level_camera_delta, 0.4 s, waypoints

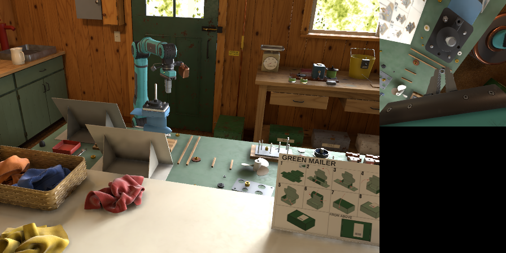R -113 613 1850, 0 100 -3, -51 3 86, 12. Base. Camera 967, 1 41 91, 100 -2 0

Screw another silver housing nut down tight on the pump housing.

R490517508502463501495 B500500500
